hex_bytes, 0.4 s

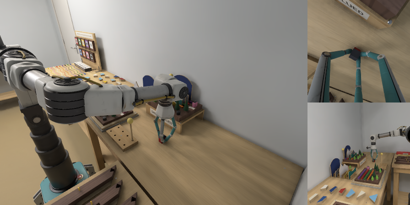R 41 533 588, 0 100 0, 65 0 -76, 15, tips 0 -30 201, 5 2 200, -6 2 200. Base. Camera 554, -1 48 88, 100 2 0

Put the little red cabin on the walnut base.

7755F350F80080360DFF7800800800800800800800800800800800800
